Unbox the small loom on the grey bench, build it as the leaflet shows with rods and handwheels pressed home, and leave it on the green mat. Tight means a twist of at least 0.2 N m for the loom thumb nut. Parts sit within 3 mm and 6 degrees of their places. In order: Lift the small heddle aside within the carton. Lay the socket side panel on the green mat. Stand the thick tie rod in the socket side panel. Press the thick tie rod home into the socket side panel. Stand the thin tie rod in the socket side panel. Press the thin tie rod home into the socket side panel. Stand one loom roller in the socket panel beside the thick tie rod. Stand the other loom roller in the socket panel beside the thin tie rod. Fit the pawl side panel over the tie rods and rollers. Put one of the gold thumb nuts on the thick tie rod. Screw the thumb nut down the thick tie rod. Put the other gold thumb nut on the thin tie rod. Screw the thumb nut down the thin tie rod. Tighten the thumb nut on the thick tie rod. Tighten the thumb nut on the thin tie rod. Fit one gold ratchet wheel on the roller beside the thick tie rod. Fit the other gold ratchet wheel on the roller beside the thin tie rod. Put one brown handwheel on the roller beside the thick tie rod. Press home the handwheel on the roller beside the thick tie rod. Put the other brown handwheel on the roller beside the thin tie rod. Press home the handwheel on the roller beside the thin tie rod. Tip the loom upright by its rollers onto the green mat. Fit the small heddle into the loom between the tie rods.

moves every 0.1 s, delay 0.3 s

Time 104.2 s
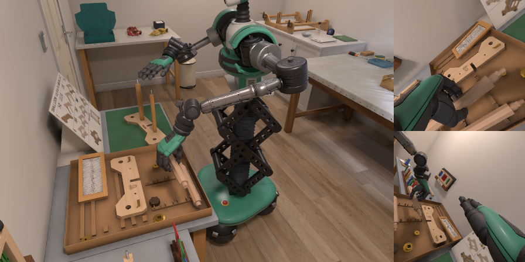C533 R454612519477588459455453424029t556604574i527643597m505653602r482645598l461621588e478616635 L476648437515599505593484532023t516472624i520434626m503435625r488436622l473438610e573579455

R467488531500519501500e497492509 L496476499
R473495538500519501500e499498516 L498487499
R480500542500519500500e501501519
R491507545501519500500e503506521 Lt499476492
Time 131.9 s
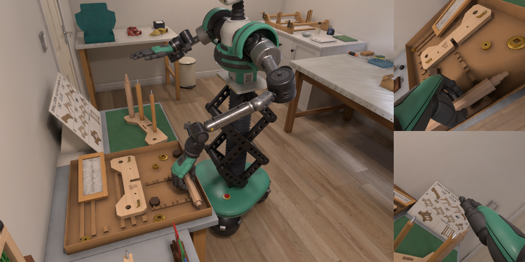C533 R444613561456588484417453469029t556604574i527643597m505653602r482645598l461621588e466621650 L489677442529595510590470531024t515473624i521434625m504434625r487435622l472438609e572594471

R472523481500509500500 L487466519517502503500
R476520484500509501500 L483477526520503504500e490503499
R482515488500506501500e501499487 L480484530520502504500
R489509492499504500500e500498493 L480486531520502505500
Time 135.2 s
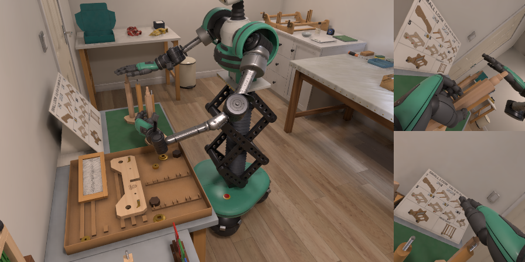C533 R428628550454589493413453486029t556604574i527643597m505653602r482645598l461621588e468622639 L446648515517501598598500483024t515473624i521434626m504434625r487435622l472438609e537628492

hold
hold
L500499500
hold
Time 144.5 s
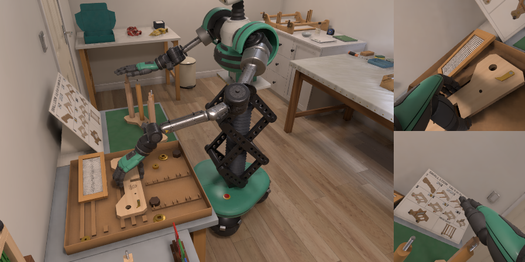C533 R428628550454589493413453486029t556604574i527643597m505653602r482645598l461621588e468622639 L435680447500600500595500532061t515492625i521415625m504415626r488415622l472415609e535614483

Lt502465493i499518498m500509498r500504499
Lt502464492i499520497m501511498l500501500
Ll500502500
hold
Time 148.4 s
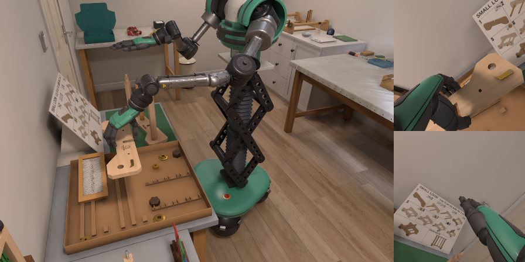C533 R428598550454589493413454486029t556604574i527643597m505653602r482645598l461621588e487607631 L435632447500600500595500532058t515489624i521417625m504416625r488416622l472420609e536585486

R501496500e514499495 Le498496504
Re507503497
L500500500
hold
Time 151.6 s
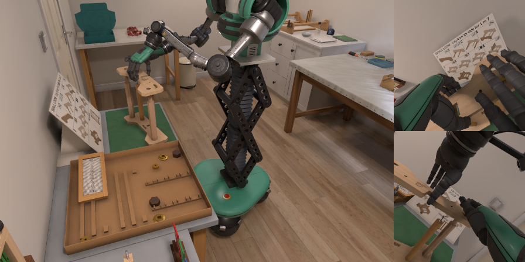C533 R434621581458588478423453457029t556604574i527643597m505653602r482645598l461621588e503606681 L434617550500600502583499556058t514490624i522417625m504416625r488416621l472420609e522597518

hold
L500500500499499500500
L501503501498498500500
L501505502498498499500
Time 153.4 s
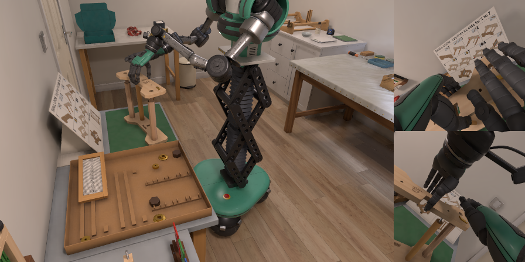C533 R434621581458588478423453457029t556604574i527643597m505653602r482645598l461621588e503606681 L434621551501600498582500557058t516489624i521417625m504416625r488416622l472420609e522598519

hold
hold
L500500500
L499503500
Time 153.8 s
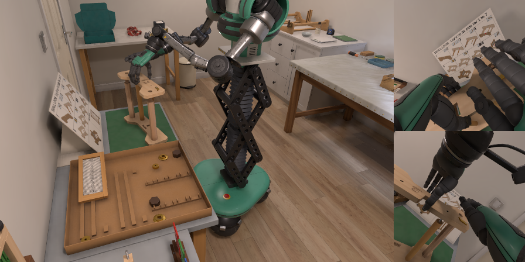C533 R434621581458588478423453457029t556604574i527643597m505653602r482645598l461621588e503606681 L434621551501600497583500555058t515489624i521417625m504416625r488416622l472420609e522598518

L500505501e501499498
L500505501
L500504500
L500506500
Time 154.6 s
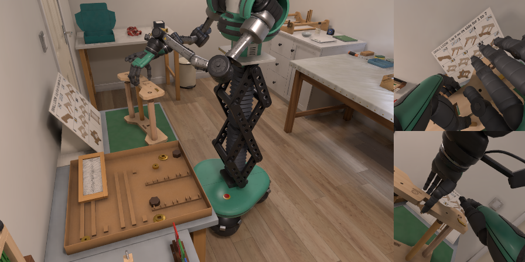C533 R434621581458588478423453457029t556604574i527643597m505653602r482645598l461621588e503605681 L434623551501600497583501555058t515489624i521417625m504416625r488416622l472420609e522597518

hold
hold
L500497500
L500495500500499501500
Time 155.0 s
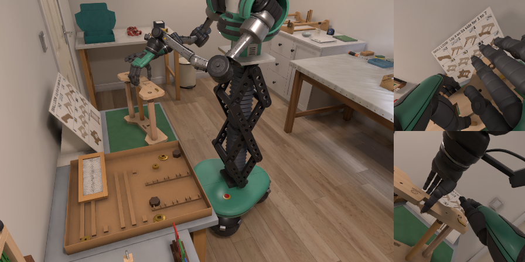C533 R434621581458588478423453457029t556604574i527643597m505653602r482645598l461621588e503605681 L434623551501600497583500555058t515489624i521417625m504416625r488416622l472420609e522597518

L500494500
L501494500
hold
hold
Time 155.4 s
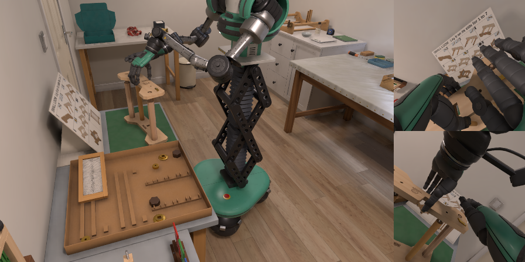C533 R434621581458588478423453457029t556604574i527643597m505653602r482645598l461621588e503605681 L434622551501600497583501556058t515489624i521417625m504416625r488416622l472420609e522597518

L500499500
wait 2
L500501501500499500500
L500503501
L500504501
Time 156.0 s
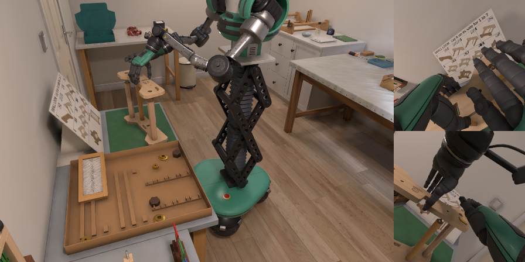C533 R434621581458588478423453457029t556604574i527643597m505653602r482645598l461621588e503605681 L434621551501600497583501556058t515489624i521417625m504416625r488416622l472420609e522597518

L500504500
L500504500
L500505500
L501499500
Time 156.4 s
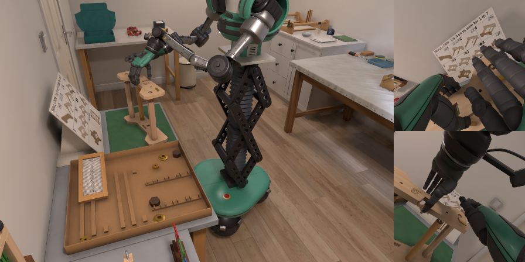C533 R434621581458588478423453457029t556604574i527643597m505653602r482645598l461621588e503605681 L434623551501600498582501557058t515489624i521417625m504416625r488416622l472420609e522598519

hold
L500499500
hold
hold
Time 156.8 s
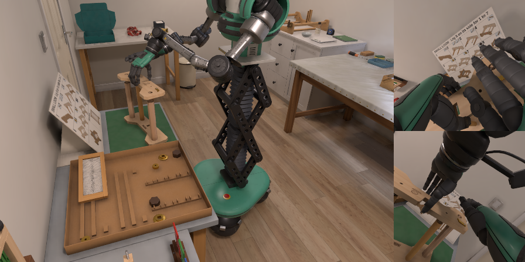C533 R434621581458588478423453457029t556604574i527643597m505653602r482645598l461621588e503605681 L434623551501600498582501557058t515489624i522417625m504416625r488416622l472420609e522598519

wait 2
L499498500
L499497500
L500497499
hold
L502499499
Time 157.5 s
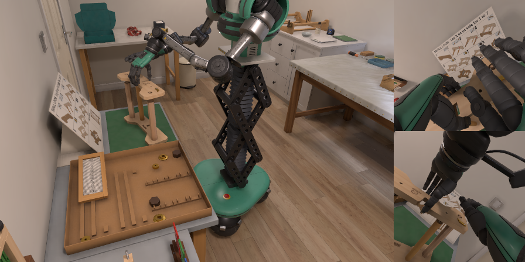C533 R434621581458588478423453457029t556604574i527643597m505653602r482645598l461621588e503605681 L434623551501600498582501557058t515489624i522417625m504416625r488416622l472420609e522597519

L502499501
hold
L500499502
hold
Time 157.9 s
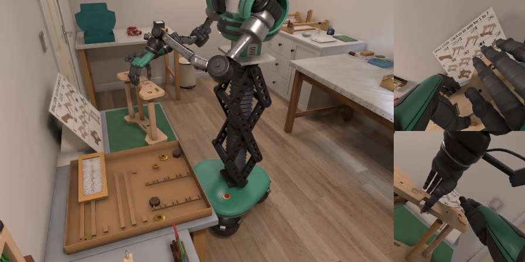C533 R434621581458588478423453457029t556604574i527643597m505653602r482645598l461621588e503605681 L434622551501600498582501557058t515489624i522417625m504416625r488416622l472420609e523598519

L499499501
L499499501
L499499500
L499499499
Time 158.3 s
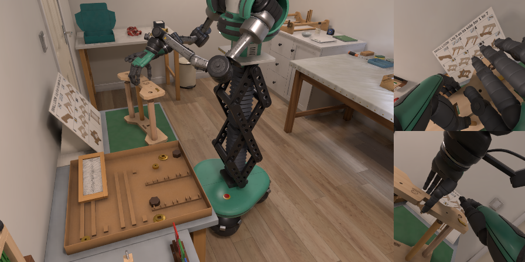C533 R434621581458588478423453457029t556604574i527643597m505653602r482645598l461621588e503605681 L434623551501600498582501557058t515489624i522417625m504416625r488416622l472420609e522598519

L500499498
hold
L502500499
L502500500
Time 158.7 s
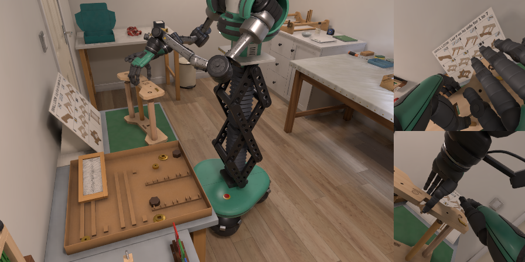C533 R434621581458588478423453457029t556604574i527643597m505653602r482645598l461621588e503605681 L433623551501600498582501557058t515489624i522417625m504416625r488416622l472420609e522597519

hold
hold
L500500501
L500502501
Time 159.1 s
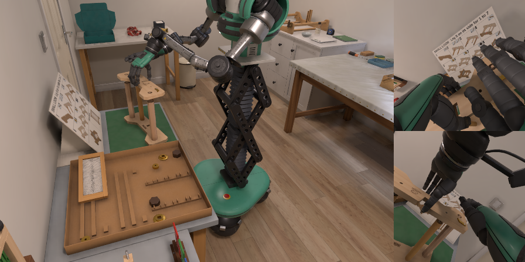C533 R434621581458588478423453457029t556604574i527643597m505653602r482645598l461621588e503605681 L434623551501600498582501557058t515489624i522417625m504416625r488416622l472420609e523598519

L500504501
L500505500
L500499500
hold
hold
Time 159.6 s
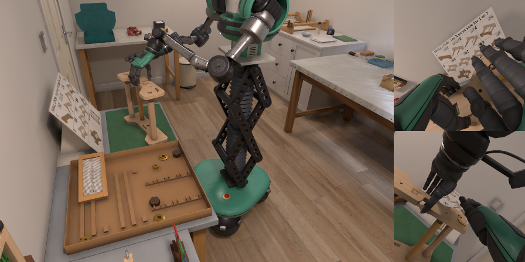C533 R434621581458588478423453457029t556604574i527643597m505653602r482645598l461621588e503605681 L434623551500600498582501557058t514489624i521417625m504416625r488416622l472420609e523598519

hold
hold
hold
L501497500
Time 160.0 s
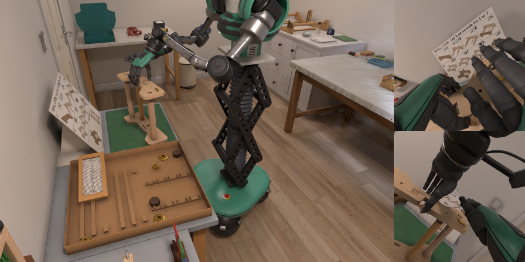C533 R434621581458588478423453457029t556604574i527643597m505653602r482645598l461621588e503605681 L434623551501600498582501557058t514489624i522417625m504416625r488416622l472420609e522598519

L501496500499499500500
L501494500
L501494501
hold
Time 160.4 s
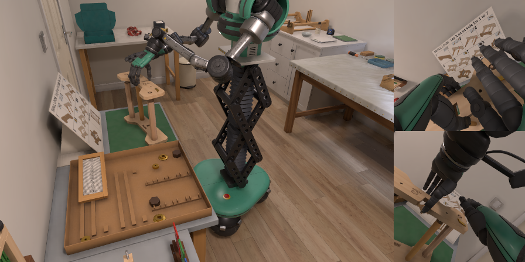C533 R434621581458588478423453457029t556604574i527643597m505653602r482645598l461621588e503605681 L434623551501600498582501557058t514489624i522417625m504416625r488416622l472420609e522598519

hold
Lt502465492r500505500
hold
L500499500
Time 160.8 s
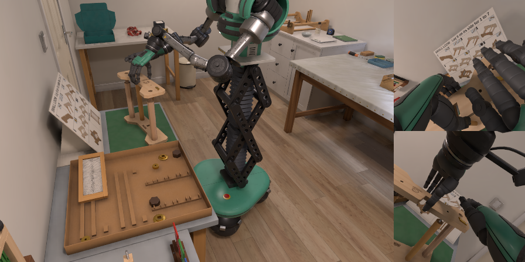C533 R434621581458588478423453457029t556604574i527643597m505653602r482645598l461621588e503605681 L434621551501600497582501557058t514489624i522417625m504416625r488416622l472420609e522597519

L500501500
L499503500
L499505500
L500505500500501500500
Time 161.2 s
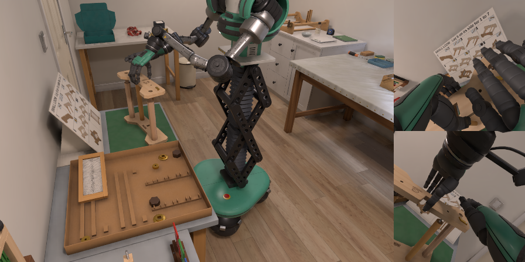C533 R434621581458588478423453457029t556604574i527643597m505653602r482645598l461621588e503605681 L434621551501600497582501557058t515489624i522417625m504416625r488416622l472420609e522597519

L501505500
L501506500
L500506500
L500506500
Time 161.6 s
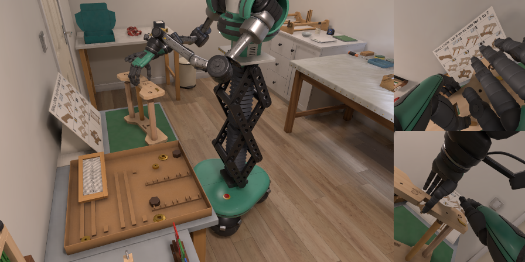C533 R434621581458588478423453457029t556604574i527643597m505653602r482645598l461621588e503605681 L434623551501600497582501557058t515489624i522417625m504416625r488416622l472420609e523598519

L500506500
L500499500
L501498500
hold
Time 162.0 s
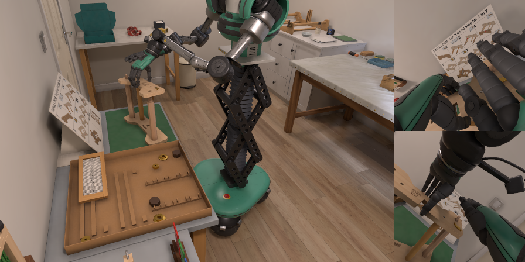C533 R434621581458588478423453457029t556604574i527643597m505653602r482645598l461621588e503605681 L434625551501600497582501557058t515489624i521417626m504416625r488416622l472420609e523598519

hold
hold
hold
hold
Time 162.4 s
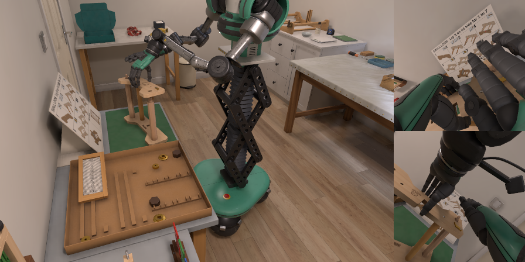C533 R434621581458588478423453457029t556604574i527643597m505653602r482645598l461621588e503605681 L434625551501600497582501557058t515489624i522417626m504416625r488416622l472420609e523598519

L500498499
L499498499
L500498499
hold
L502499499
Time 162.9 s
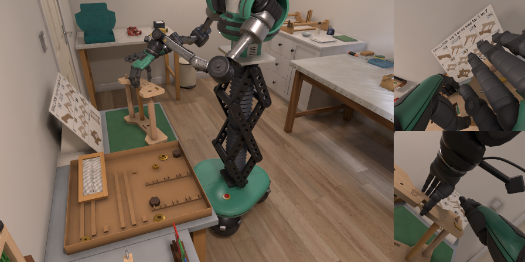C533 R434621581458588478423453457029t556604574i527643597m505653602r482645598l461621588e503605681 L434625551501600497582501557058t515489624i522417626m504416625r488416622l472420609e523598519

L502499500
hold
L501500502
L500500502
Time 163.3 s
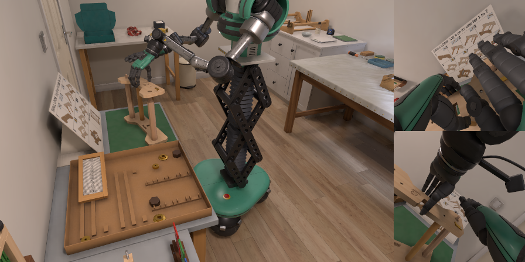C533 R434621581458588478423453457029t556604574i527643597m505653602r482645598l461621588e503605681 L434625551501600497582501557058t515489624i522417626m504416625r488416622l472420609e523598519

hold
L499499501
L498499500
hold
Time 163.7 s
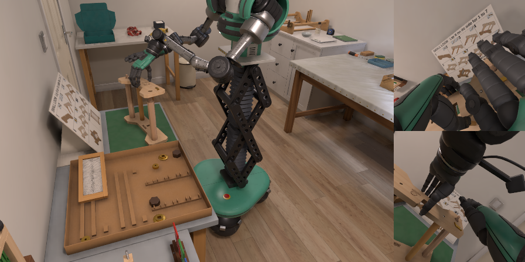C533 R434621581458588478423453457029t556604574i527643597m505653602r482645598l461621588e503605681 L434625551501600497582501557058t515489624i522417626m504416625r488416622l472420609e523599519

L499499498
L501499499
hold
L502500500
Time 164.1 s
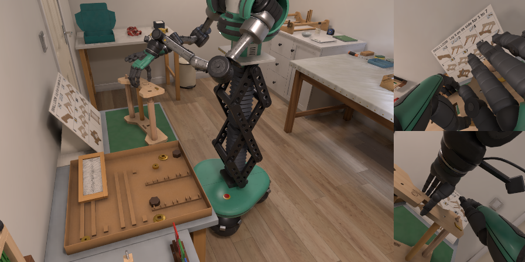C533 R434621581458588478423453457029t556604574i527643597m505653602r482645598l461621588e503605681 L434625551501600497582501557058t515489624i522417626m504416625r488416622l472420609e523598520

hold
hold
L500500500
L500502500
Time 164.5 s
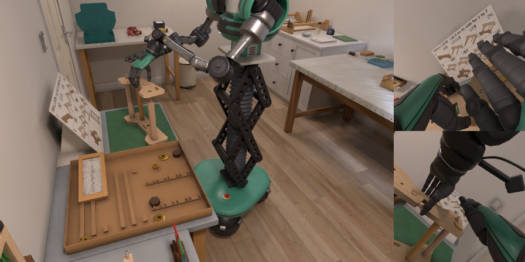C533 R434621581458588478423453457029t556604574i527643597m505653602r482645598l461621588e503605681 L434625551501600497582501557058t515489624i522417626m504416625r488416622l472420609e523599519

L500503501
L500505501
L500499500
hold
hold
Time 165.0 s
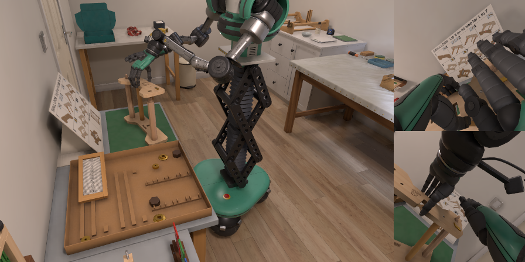C533 R434621581458588478423453457029t556604574i527643597m505653602r482645598l461621588e503605681 L434625551500600496582502557058t515489624i522417626m504416625r488416622l472420609e523599520

hold
hold
hold
L501499500
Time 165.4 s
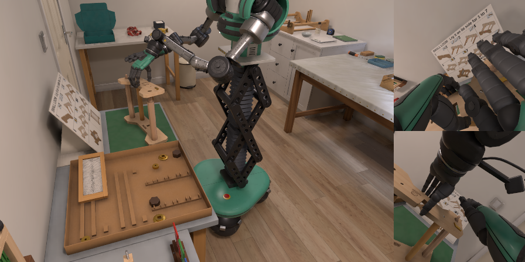C533 R434621581458588478423453457029t556604574i527643597m505653602r482645598l461621588e503605681 L434625551501600497582501557058t515489624i522417626m504416625r488416622l472420609e523599520

L501498500501500501500
L501497500502500501500
L500496499503500501500
L500496499502500502500
L501497499
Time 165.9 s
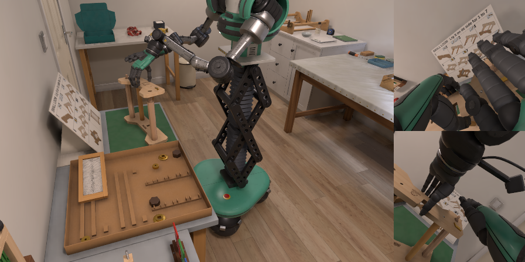C533 R434621581458588478423453457029t556604574i527643597m505653602r482645598l461621588e503605681 L434625551500600498582501557058t515489624i522417626m504416625r488416622l472420609e523599519

L501498499501500501500
L501498499501501501500
L501498498501501501500
L501499498501501500500
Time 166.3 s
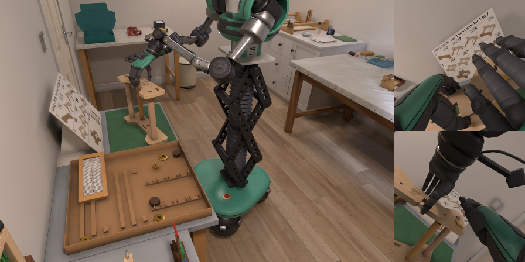C533 R434621581458588478423453457029t556604574i527643597m505653602r482645598l461621588e503605681 L434624551499600500582501557058t515489624i522417626m504416625r488416622l472420609e524599519

L500499498501501500500
hold
hold
hold
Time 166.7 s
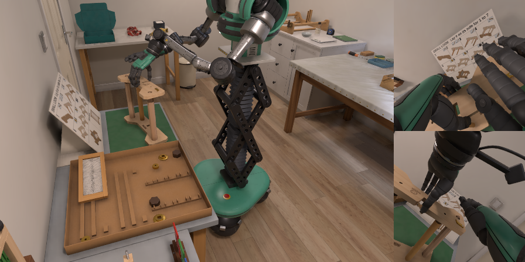C533 R434621581458588478423453457029t556604574i527643597m505653602r482645598l461621588e503605681 L434624550498600501583501555058t515489624i522417626m504416625r488416622l472420609e525599518

hold
L501498500i499520497m500510499r501505499
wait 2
L500499499499501500500
hold
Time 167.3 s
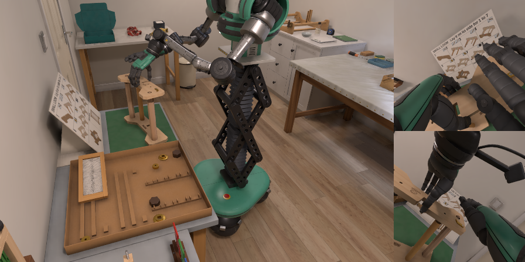C533 R434621581458588478423453457029t556604574i527643597m505653602r482645598l461621588e503605681 L434624550498600502583501555058t515489624i521417625m504416625r488416622l472420609e525599517

L500499499500501500500
hold
L501500499501500501500
L501500499502500501500
L501500499502500501500
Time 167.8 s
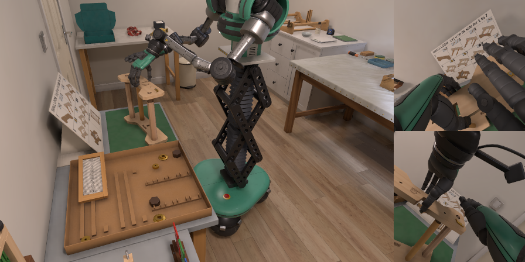C533 R434621581458588478423453457029t556604574i527643597m505653602r482645598l461621588e503605681 L434624550498600501584501554058t515489624i521417625m504416625r488416621l472420609e525599517

L500500500502500502500
L501501500
hold
hold
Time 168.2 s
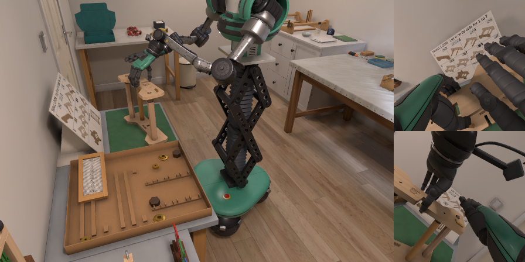C533 R434621581458588478423453457029t556604574i527643597m505653602r482645598l461621588e503605681 L434624550497600503584501554058t515489624i521417625m504416625r488416621l472420609e526600517

hold
L500501500
L500502500499500499500
L500504500498500498500
L500505500498500498500
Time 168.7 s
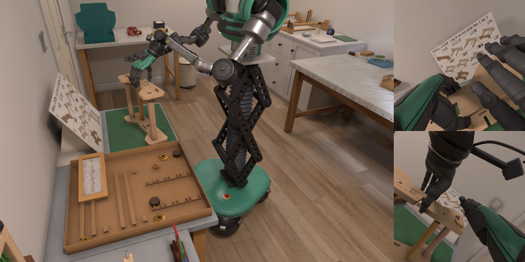C533 R434621581458588478423453457029t556604574i527643597m505653602r482645598l461621588e503605681 L434624550496600504584502554058t515489624i521417625m504416625r488416621l472420609e527600516

L500499500500500500500
hold
hold
hold
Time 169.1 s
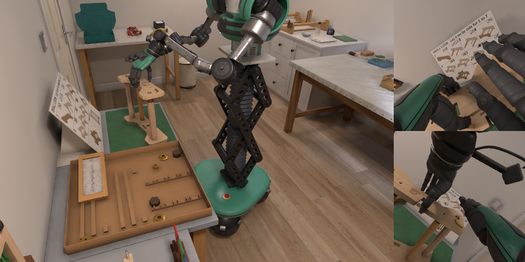C533 R434621581458588478423453457029t556604574i527643597m505653602r482645598l461621588e503605681 L434624550497600501584502554058t515489624i521417625m504416625r488416621l472420609e526600517

hold
hold
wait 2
L499500501
L499499502
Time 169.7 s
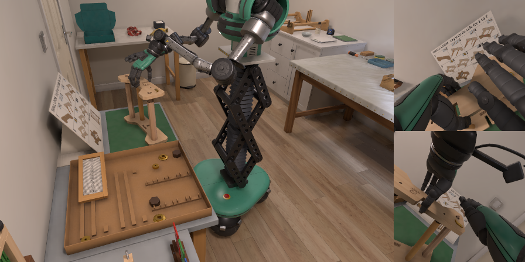C533 R434621581458588478423453457029t556604574i527643597m505653602r482645598l461621588e503605681 L434624550497600502584502554058t515489624i521417625m504416625r488416621l472420609e526600517

L500499502501499499500
L500499502t500465492r500505500
L499499503
L500500502501500500500
L500501501
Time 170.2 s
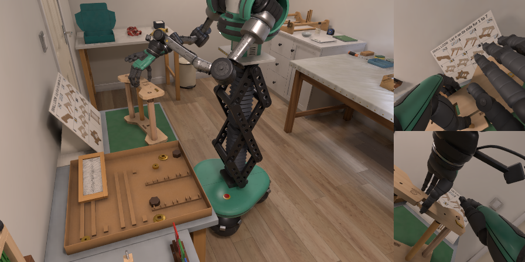C533 R434621581458588478423453457029t556604574i527643597m505653602r482645598l461621588e503605681 L434624550498600502583501555058t515489624i521417625m504416625r488416621l472420609e525600518

L501501500502500501500
L501502500
L501503500502500501500
L500504500502500501500
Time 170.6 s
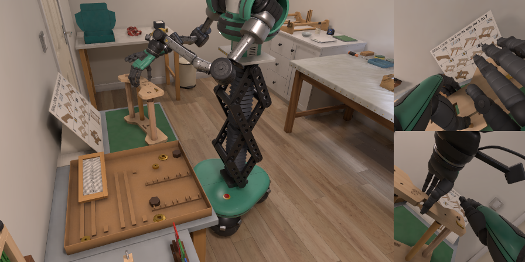C533 R434621581458588478423453457029t556604574i527643597m505653602r482645598l461621588e503605681 L434624551497600503583501555058t514489624i521417625m503416625r488416621l472420609e525600518

L500499500500500500500
hold
hold
hold
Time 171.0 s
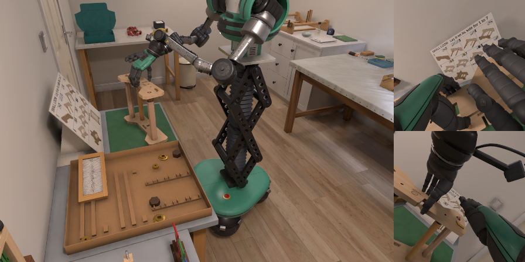C533 R434621581458588478423453457029t556604574i527643597m505653602r482645598l461621588e503605681 L434624551496600504583501555058t514489624i521417625m503416625r488416621l473420609e526600518

hold
hold
L500499500501500500500
L500500501500500499500
